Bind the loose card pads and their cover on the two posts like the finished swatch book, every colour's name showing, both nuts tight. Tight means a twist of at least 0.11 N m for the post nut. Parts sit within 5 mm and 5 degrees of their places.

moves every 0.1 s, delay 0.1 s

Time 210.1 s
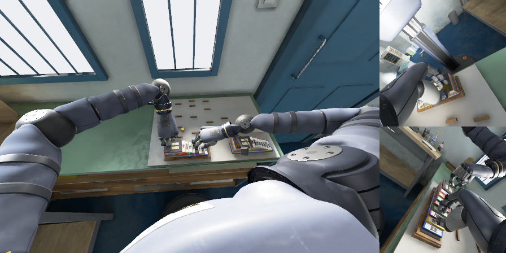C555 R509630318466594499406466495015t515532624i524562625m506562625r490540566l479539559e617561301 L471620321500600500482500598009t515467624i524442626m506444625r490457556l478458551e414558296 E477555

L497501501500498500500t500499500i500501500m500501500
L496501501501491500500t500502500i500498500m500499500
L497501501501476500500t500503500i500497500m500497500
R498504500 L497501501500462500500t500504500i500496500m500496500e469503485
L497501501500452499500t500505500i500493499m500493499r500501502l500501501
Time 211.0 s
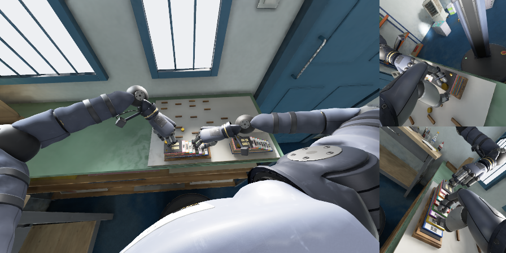C555 R509630318466594499406466495015t515532624i524562625m506562625r490540566l479539559e617562301 L471620322499600500412499547025t515473624i524433625m506433625r490459559l478460554e394560285 E477555

R499505500 L500500500501450499500t500501500r500500504l500500502e475477480
Rm501510504 L500500500501458498500m500501500r500500502e484472487
L500500500500465498500r500500502
Re499503501 L500500499500468499500l501500502e493496493
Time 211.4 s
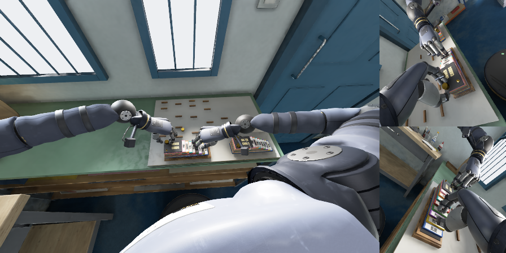C555 R509630318466594499406466495015t515532624i524562625m506562625r490540566l479539559e617562301 L471620322499600500403499478024t515473624i524434625m507433625r490460565l478460557e383550277 E477555

L500500499500467499500r500500501e492524489
Rm501509504 L500500500500464499500e495541489
L499500501500461500500l500501501
L499500502500456500500
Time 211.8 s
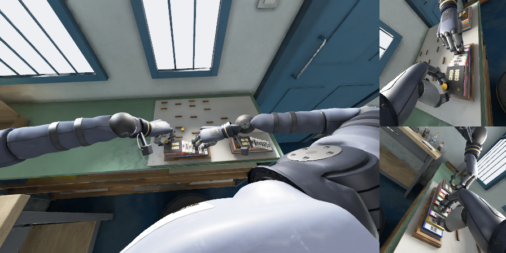C555 R509630318466594499406466495015t515532624i524562625m506562625r490540566l479539559e617562301 L471620321500600499425499434025t515473624i524434626m507434625r490460566l479460559e380557274 E477555

L500500502501451500500
R499504499 L500500501501448500500
Rm500510504 L500499501500449500500
L500499500500466501500
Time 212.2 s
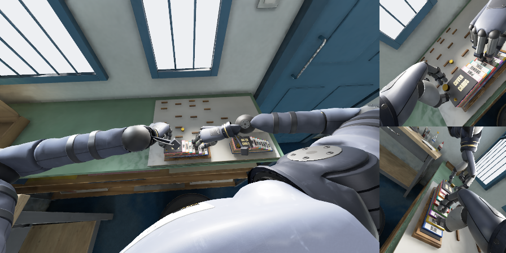C555 R509630318466594499406466496015t515532624i524562625m507562625r490540566l479539559e617561301 L471620321501600500486500401025t515473624i524434626m507434625r490460566l478461560e388570277 E477555

L500500500500487501500
hold
L498501500
Lt500498501i500504500m500504500
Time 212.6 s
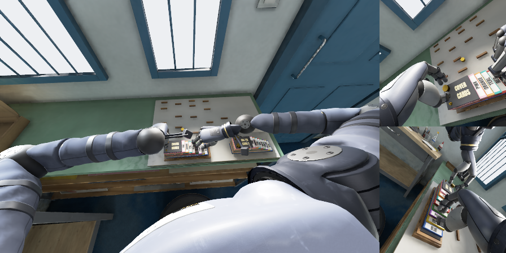C555 R509630318466594499406466495015t515532624i524562625m506562625r490540566l479539559e617561301 L471620321501600500516500401025t515473624i524434626m507434625r490460566l478461560e395574281 E477555

L500501500t500496501i500506500m500505500
L501501499499501501500t500496500i500506500m500505500
Rm501509504 Lt500494500i500506500m500505500
L499500500500501500500t500494500i500506500m500505500
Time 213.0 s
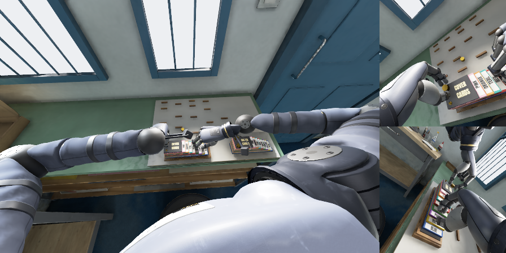C555 R509630318466594499406466495015t515532624i524562625m506562625r490540566l479539559e617561301 L471620321500600500515500401017t515470625i524439626m507438625r490460566l478461560e395574282 E477555

L499500500500501500500t500495500i500506500m500506500
L499500500500503500500t500496499i499503499m500502499
R499503500 L499501500500510500500t501490496i498506497m499504497r500500498l501499498e492493496
L499501500500519500500t502483494i498508496m499507496r500500497
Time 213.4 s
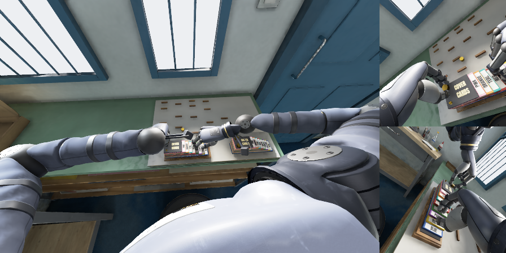C555 R509630318466594499406466496015t515532624i524562625m506562626r490540566l479539559e617561301 L471620321499600500513500401011t515468625i525442627m507441626r490460566l478461560e395574281 E477555

L499500500500534500500t502482493i498509496m499507496l501500497
R498504499m500509503 L498500500499547500500i498510497m500507497r500500497l501500497e470478480
L498500500499549499500t500483494r500500497
L499500500500546499500t499484495m500508497r500500497l500500498e483468491
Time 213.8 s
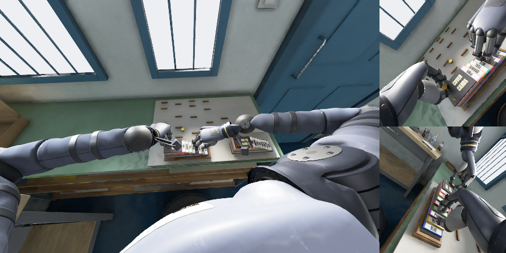C555 R509630318466594499406466495015t515532624i524562625m506562626r490540566l479539559e617561301 L471620321498600499466499406008t517466624i524442626m506442625r490460563l479461556e385567276 E477555

L499501500500542499500t498485495i497511496r500500497l500500498
L499501500499538499500
L499501500499536499500r500499497l500499498
L499501500500535499500
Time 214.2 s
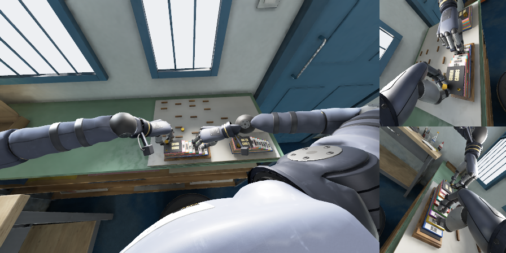C555 R509630318466594499406466495015t515532624i524562625m506562626r490540566l479539559e617561301 L471620321499600499417499444009t517466624i524442626m506442625r490460559l479461554e381555274 E477555

L499500500500536500500t497484495m500507497l500499498e507513506
L499500500499538500500e511527507
L499501500499541500500r500499499l500499499
L499501500500547500500
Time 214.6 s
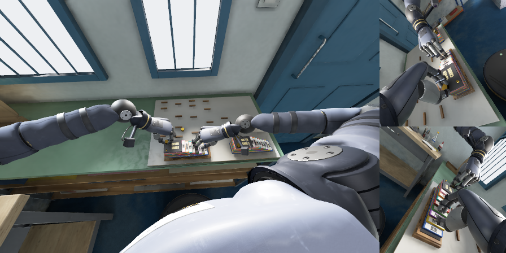C555 R509630318466594499406466496015t515532624i524562625m506562626r490540566l479539559e617561301 L471620321499600500400499494009t517466624i524442626m506442625r490459557l478459552e384559277 E477555

L499501500500546499500
L499500500499528499500t497484494r499499499
Rm501509502
hold
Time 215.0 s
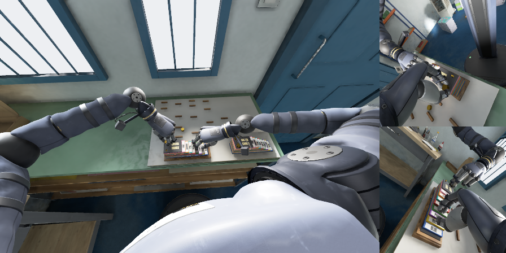C555 R509630318466594499406466496015t515532624i524562625m506562626r490540566l479539559e617561301 L471620321500600499413500549009t516466625i524442626m506442625r490458556l478459551e394564284 E477555

hold
R499502499m500508503 L499500500501523501500t496484494r500499500
R499503499 L499500500501543501500e533494523
L500500501500538500500
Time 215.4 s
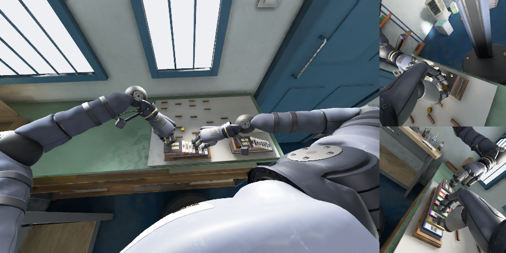C555 R509630318466594499406466496015t515532624i524562625m506562625r490540566l479539559e617561301 L471620321500600500421500561009t516466624i524442626m505442625r490457556l478459551e397564286 E477555

L500500501500523500500
R498504500i499500500m500507503 L499500500500511500500
Rm501507503
R498503500m501507504
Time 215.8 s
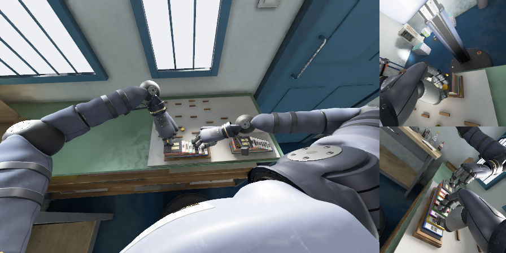C555 R509630318466594499406466495015t515532624i524562625m506563625r490540566l479539559e617561301 L471620321500600500450500587009t513466624i524442626m506443625r490457556l478459551e406563292 E477555

hold
hold
R499504499 L498500500500518500500
L498500500500533500500
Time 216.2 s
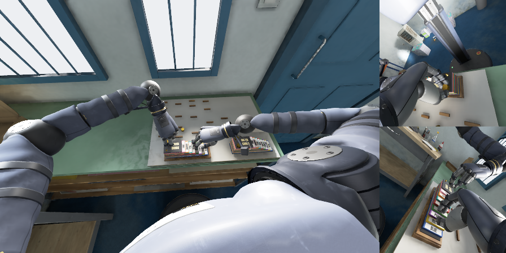C555 R509630318466594499406466496015t515532624i523562625m507562625r490540566l479539559e617561301 L471620321500600500451500587009t513466624i524442626m506443625r490457556l478459551e406563292 E477555

L498500500500525501500
Rm500508503 L498500500500510501500
Rm500507503
L497500500500500500500m501505498
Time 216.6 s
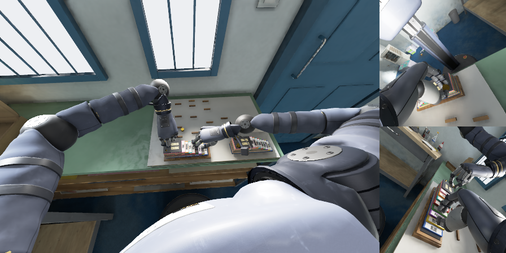C555 R509630318466594499406466495015t515532624i523562625m507563626r490540566l479539559e617561301 L471620321499600500481500598009t513466624i524442626m505444625r490457556l478459551e413562295 E477555

Lt500488496i499509497m500503498
L497500500500499500500t500496499i500503499m500501499
L496500500500496500500t500501500i500499500m500499500e496498499
Rm500507503 L496500500500483500500t500502500i499498500m500498500e486500494
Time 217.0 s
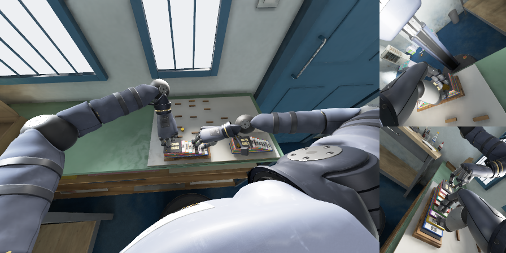C555 R509630318466594499406466495015t515532624i523562625m506562625r490540566l479539559e617561301 L471620321500600500481500598009t513467624i524441626m505443625r490457556l478459551e413562295 E477555

L497500500500470500500t500503500i499497500m500497500e476501489
L497500500500468499500t500504500i499496500m500496500
Rm500507503 L498500500500474499500t501505500i500493500m500492500r500502503l500501501
L499500500500485500500t501503500m501493500r500501503l501502505
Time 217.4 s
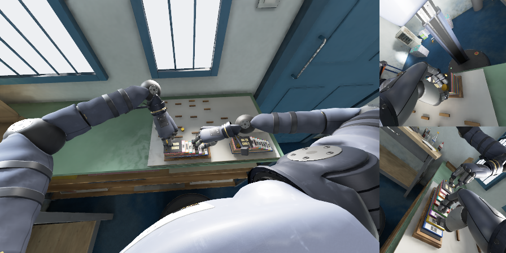C555 R509630318466594499406466495015t515532624i523562625m506562625r490540566l479539559e617561301 L471620321499600500449499586017t513470624i523438626m505439625r490457556l478459551e405562292 E477555

Lt502501500i500497499r500502506l500501504
Ri501500500 Lt501500500i500500499m501499500r500500504l500501503
Lm500501500r500500502l500500502
Rm501507503 Lt500495500i500504500m500504500r500501504l501501504
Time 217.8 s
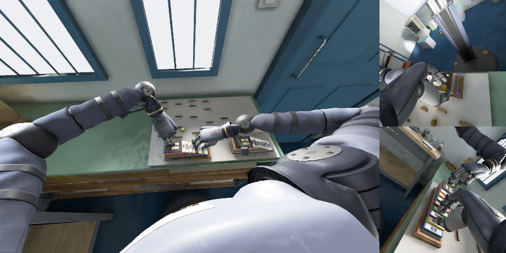C555 R509630318466594499406466495015t515532624i523562625m506562625r490540566l479539559e617561301 L471620321499600500438499579025t515473624i523433625m506432625r490459562l478460555e402563290 E477555

Lm500505500r500501504
Li500504500m500505500
Lt500496500i500505500m500505500
Lt500496500m500505500
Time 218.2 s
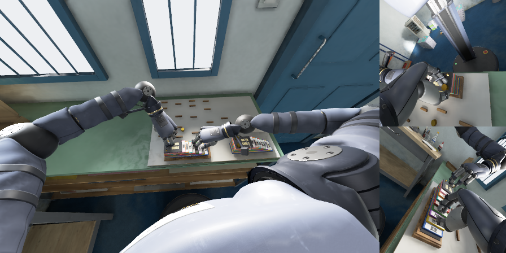C555 R509630318466594499406466495015t515532624i524562625m506562625r490540566l479539559e617561301 L471620321499600500438499579016t515468624i523437625m506437625r490460566l479461559e402563290 E477555

Lt500496500i500505500m500500499
Lt500501500i500505500
Rm500508503 Lt501494498i500503499m500505498
Lt502482494i499507497m499511497r500500498l500499498
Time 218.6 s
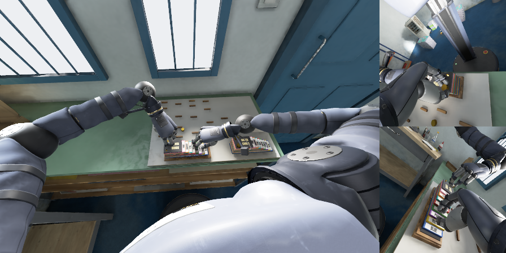C555 R509630318466594499406466495015t515532624i524562625m506562625r490540566l479539559e617561301 L471620321499600500438499579012t515467625i524442626m506438625r490460566l479461559e402563290 E477555

Lt503477492i498509496m499513496r500500497l501500497
Ll501499497
Lt502479492m500512495r500500497l501499497
Lr500500497
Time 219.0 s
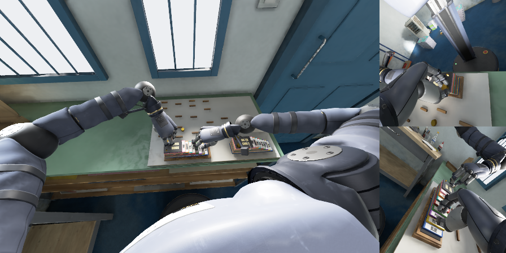C555 R509630318466594499406466495015t515532624i524562625m506562625r490540566l479539559e617561301 L471620321499600500438499579008t515465624i524443625m506440626r490460563l479460556e402563290 E477555

Rm501508503 Ll500500498
Lr500500497l500500498
hold
Lr500499497l500499498
hold
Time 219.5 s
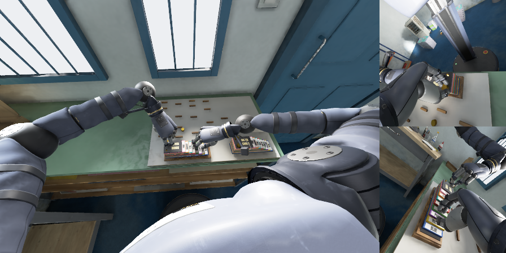C555 R509630318466594499406466495015t515532624i524562625m506562625r490540566l479539559e617561301 L471620321499600500438499579008t515465624i524443625m506440626r490460559l479460553e402563290 E477555

hold
Lr500499499l500499499
hold
hold
Lr500499499
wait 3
L501501501500508499500
L502501501499517499500
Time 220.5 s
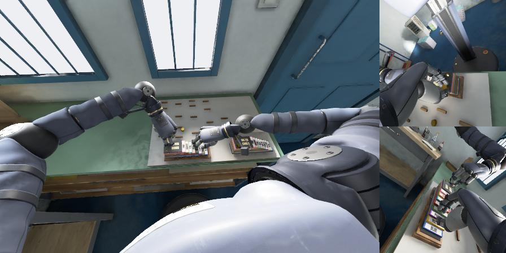C555 R509630318466594499406466496015t515532624i524562625m506562625r490540566l479539559e617561301 L471620321499600500438499579008t515465624i524443625m506440626r490457556l478458551e402563290 E477555

Rm500508504 L502501501499521499500t501477490i498509496
L501501501500521499500t500474489i498511496m499513494
L501501500501519500500t499472487i497513494m499514493e515495508
L501501500500517500500t498471487i497514494m499515493
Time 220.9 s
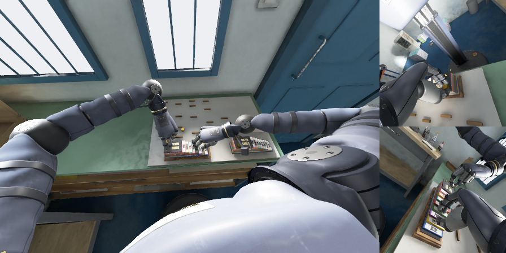C555 R509630318466594499406466496015t515532624i524562625m506562625r490540566l479539559e617561301 L471620321501600500462501593008t518464624i524442625m506441625r490457556l478458551e409563293 E477555

L501501500500510500500m500514493
R499504500 Lt496472487
L500501500500501500500
Rm501509503
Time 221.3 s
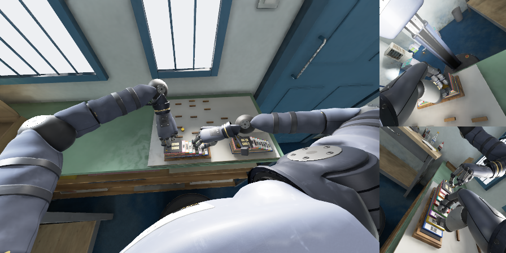C555 R509630318466594499406466495015t515532624i524562625m506561625r490540566l479539559e617561301 L471620321501600500477500597007t520464624i524442625m505442625r490457556l478458551e412562295 E477555

R499503500
Lt496478491i498511496m500510495
L500501500500500501500t498492498i499504499m500503499
L501501499501499501500t500501500i500499500m500499500
R499504500m500509503 Lt500502500i500498500m500498500
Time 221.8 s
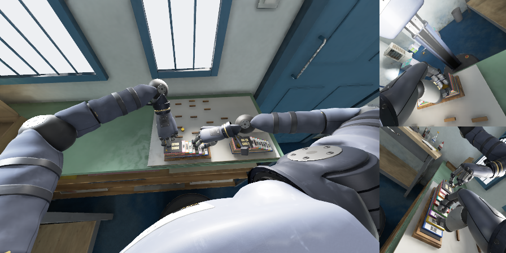C555 R509630318466594499406466496015t515532624i524562625m506562625r490540566l479539559e617561301 L471620321500600500477500597007t520464624i524442625m505442625r490457556l478458551e413562295 E477555

L500501500500496500500t499502500i500497500m500496500
L499501500500484500500t499503499i500496500m500495500
L499500500500472500500t496506499i500494500m500494500r500500503l501502502e478501490
L499500501500472499500t494506499r500501504l500501503
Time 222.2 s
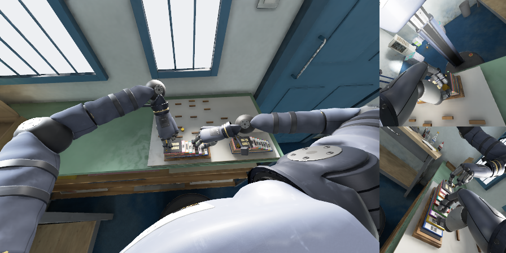C555 R509630318466594499406466495015t515532624i524562625m506562625r490540566l479539559e617562301 L471620321499600500461499592017t521469624i524437625m505437625r490457556l478458551e410563294 E477555

L499500501500479499500t495504500m501497500r500502507l500502506
L499500500500489500500
Lt499500501r499499503l500500503
L499500501r500500502l501500502
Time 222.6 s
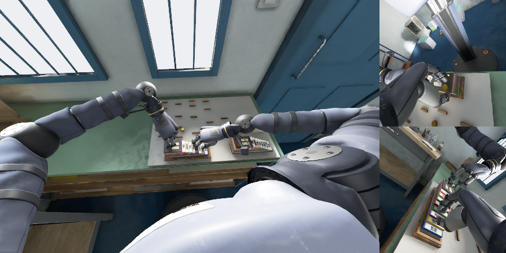C555 R509630318466594499406466495015t515532624i524562625m506562625r490540566l479539559e617561301 L472620321499600500438499579025t515474624i524434625m506433625r490459563l478461557e403563290 E477555

Lt500499500r500500502
hold
Lr500501501l500500501
Lt500495500i500504500m500505500
Lt500496500
Rm501508504 Lt500496500i500505500m500505500
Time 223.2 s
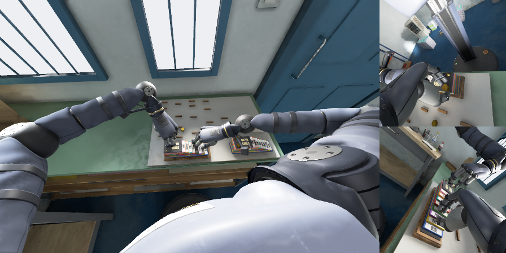C555 R509630318466594499406466495015t515532624i524562625m506562625r490540566l479539559e617561301 L471620321499600500439499579020t515471624i524436625m506436625r490460566l479461559e403563290 E477555

Lt500496500i500505500m500505500
Li500505500m500505500
Lt500501500i500505500m500505500
Lt500499500i499501500m500501500
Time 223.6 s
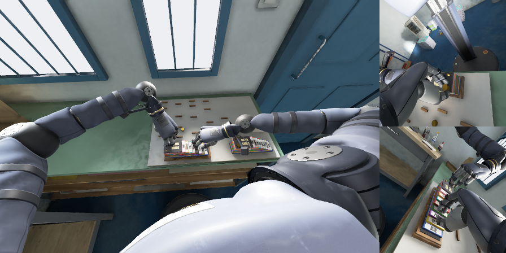C555 R509630318466594499406466495015t515532624i524562625m507562625r490540566l479539559e617561301 L472620321499600500439499579012t515469625i524441626m506442626r490460566l479461559e403563290 E477555

Lt501487496i498505498m499505497r500500499l500500499
Rm500509503 Lt503475491i498510496m499510495r500500497l500500497
Lt503468486i497514494m499513493l501500497
Lt503470487r500500497
Li497515494m499514493r500500497l501499498
Ll500500498
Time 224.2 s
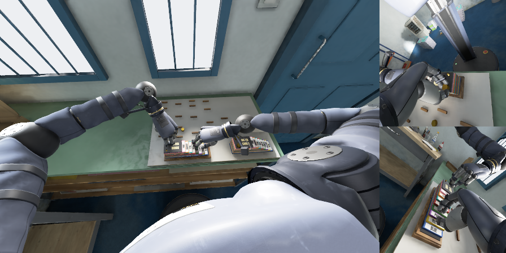C555 R509630318466594499406466495015t515532624i524562625m506562625r490540566l479539559e617561301 L471620321499600500439499579008t515466624i523442625m506443625r490460563l479461556e403563290 E477555

Lm500513493r500500497l500500498
Lm501511494l500500498
L500500500500505499500r500499497l500499498
L499500500499513499500
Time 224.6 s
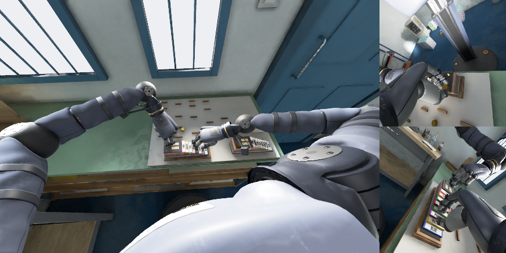C555 R509630318466594499406466495015t515532624i524562625m506562625r490540566l479539559e617561301 L471620321499600500439499579007t515466624i524442625m504445624r490460559l479460554e403563290 E477555

L498500500499518500500
L499500499500521500500t501471487i497517493m501510495r499499499l500499498
L499500499500521500500
L498500499500519500500e513493507
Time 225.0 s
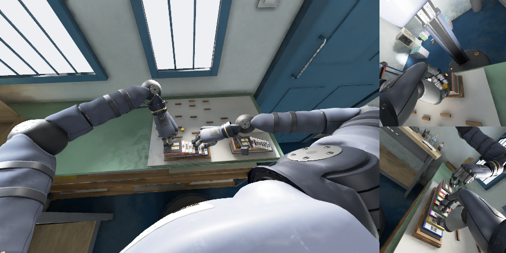C555 R509630318466594499406466495015t515532624i524562625m506562625r490540566l479539559e617561301 L471620321501600500459500591006t518465624i524441626m505446624r490459557l478459552e408563293 E477555

L497500499500513500500t497472487m500508495r500499499
L497500499500506500500m500507496
hold
Rm500507503 L497500499500501501500
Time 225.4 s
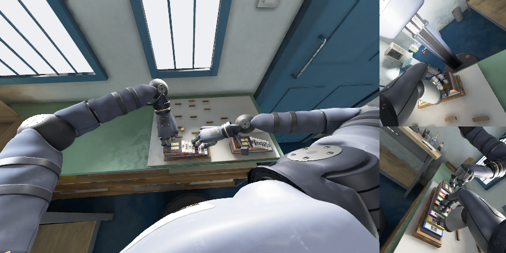C555 R509630318466594499406466495015t515532624i524562625m506563625r490540566l479539559e617561301 L472620321501600500477500597006t517465624i525441626m505447623r490458556l478458551e412561295 E477555

hold
hold
L495499498t499485495i497509497m500503499
L494499498500499501500t501500500i500501500m500501500
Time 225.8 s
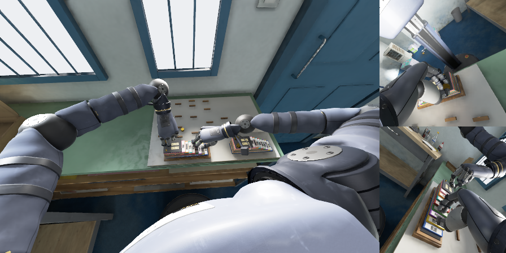C555 R509630318466594499406466495015t515532624i524562625m506562625r490540566l479539559e617561301 L472620321500600500477500597006t517465624i525441626m506447623r490458556l478458551e413561295 E477555

L494499498t500501500i500499500m500498500
L494500498500496500500t500502500i501497500m500497500
Rm500506503 L494500499500483500500t499502499i500496499m500496499
L495500499500471500500t499505499i500493499m500490500r500501502l500501501
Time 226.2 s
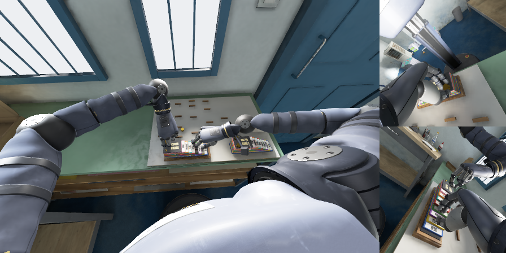C555 R509630318466594499406466495015t515532624i524562625m506563625r490540566l479539559e616561301 L471620321500600500475500597011t517468624i525439626m505445624r490458556l478458551e411561295 E477555

R498504499 L496500500500472500500t499506500i499495500m501489501r500503503l501503503
L497500500500479500500t499503500m501489501r500501506l501502505
L499500501500488500500t499501501i499500500m501495501r500500504
Lm500500501r500501503l500500502
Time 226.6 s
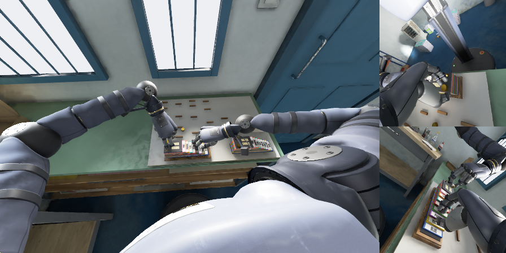C555 R509630318466594499406466495014t515532624i524561625m506561625r490540566l479539559e617561301 L471620321499600500441500581026t516474624i525433626m506433625r490460560l479461554e403563290 E477555

Rm501508504 Lm500502500r500500502l500500502
R499504500 Lm500502500r500500502
L500499500500499499500t499504500i500496500m500496500r500500502
L502491504501494499500t499507500i500493500m500493500r500500502l500500502e496493499
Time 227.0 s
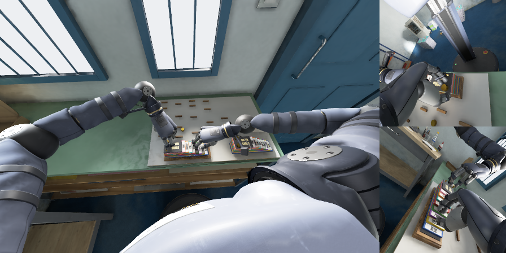C555 R509630318466594499406466495015t515532624i524561625m506561625r490540566l479539559e617561301 L471620321499600500438500579025t516474625i524434625m506433625r490460563l478461557e402564290 E477555

L504483508504488498500r500500502e491489497
Rm501509503 L508485515507477496500t500503500e485494492
L511492521509468494500l501500501e481499488
L513496524509464492500e481503486
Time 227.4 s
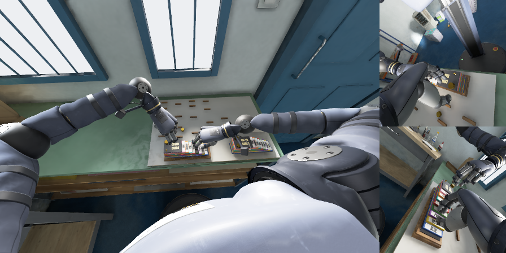C555 R509630318466594499406466495015t515532624i524561625m506562626r490540566l479539559e617562301 L473615325502600506424498565038t515480625i524427625m506426625r490460566l478461559e398561288 E477555

Rm500508503 L513498524510463490500e482503486
L514505524509463488500
L513512524509464487500
L512519522508467487500
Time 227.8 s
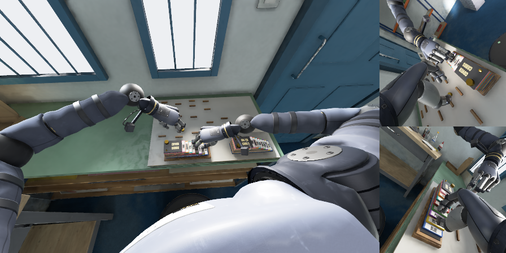C555 R509630318466594499406466495015t515532624i524561625m506562625r490540566l479539559e617561301 L479614336508597522401504517039t515480625i524427625m506426625r490460566l479461559e391562283 E477555

L512523519507471487500
L510524516506475488500
Rm501509503 L509522513504480489500
L506517510503486492500
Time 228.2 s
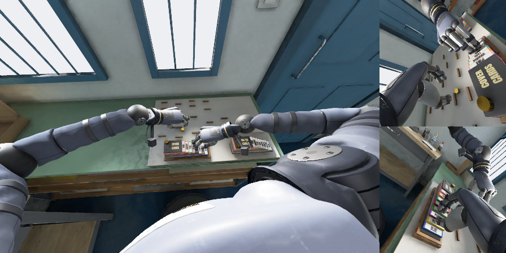C555 R509630318466594499406466495015t515532624i524561625m506562625r490540566l479539559e617561301 L485623344512593535406522474039t515480625i524427625m506426625r490460566l479461559e390571279 E477555

L502510505502493496500
hold
hold
hold
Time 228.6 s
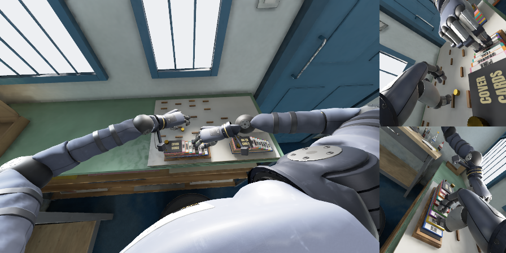C555 R509630318466594499406466496015t515532624i524561625m506562625r490540566l479539559e617561301 L487627347514591539412530463039t515480625i524427625m506426625r490460566l479461559e392580276 E477555

L500505504494501503500t500497500m500501500
R499505499 L501509507487502506500t501490498i499504500m500504499r500500499l500500499
L502512510481502508500t500497500i500503500m500503500r500499500l500500501
Rm500509504 L502516511478502508500t500491498i499504499m500504499r500500499l500500499
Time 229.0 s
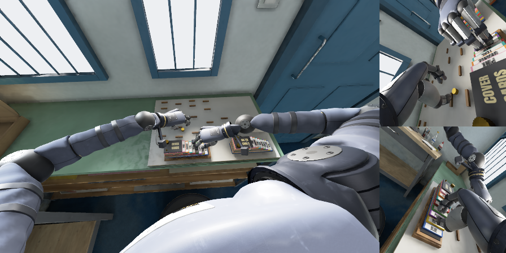C555 R509630318466594499406466496015t515532624i524561625m506562625r490540566l479539559e617562301 L487629348511595531410522462034t515477624i524427625m506427625r490460566l479461559e395576281 E477555

L502515509480503507500t501483495i499508498m500508497r500500497l500499498
Rm500508504 L502515506485503505500t500503500i500500501m500500501r500500501l500500501
R499504500 L501514504492501503500l500500501
L500514501497500501500t499512503i501496501m500496502r500500502
